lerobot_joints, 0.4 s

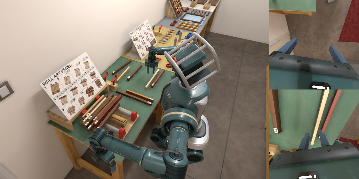R joints 87 102 -87 122 -89 90 98, 296 -451 112, 0 1 -100, -98 -22 0, 33. L joints -2 118 3 104 117 -84 78, 370 448 230, 0 -1 -100, -90 43 0, 110. Torso joints 321. Base. Camera 143 794 1059, 17 -71 -68, -97 -24 1
{"right_j1.pos": 87.2, "right_j2.pos": 101.6, "right_j3.pos": -86.7, "right_j4.pos": 121.8, "right_j5.pos": -89.0, "right_j6.pos": 90.0, "right_j7.pos": 97.7, "right_grip.pos": 30, "left_j1.pos": -1.9, "left_j2.pos": 117.7, "left_j3.pos": 2.7, "left_j4.pos": 104.0, "left_j5.pos": 117.4, "left_j6.pos": -83.9, "left_j7.pos": 78.3, "left_grip.pos": 100, "t1.pos": 320.5, "forward.pos": 0.0, "left.pos": 0.0, "turn_left.pos": 0.0}

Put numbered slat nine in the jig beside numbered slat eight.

{"right_j1.pos": 88.9, "right_j2.pos": 110.0, "right_j3.pos": -92.8, "right_j4.pos": 112.7, "right_j5.pos": -91.5, "right_j6.pos": 86.0, "right_j7.pos": 104.6, "right_grip.pos": 30, "left_j1.pos": -2.0, "left_j2.pos": 117.7, "left_j3.pos": 2.7, "left_j4.pos": 103.9, "left_j5.pos": 117.4, "left_j6.pos": -83.9, "left_j7.pos": 78.3, "left_grip.pos": 100, "t1.pos": 320.5, "forward.pos": 0.0, "left.pos": 0.0, "turn_left.pos": 0.0}
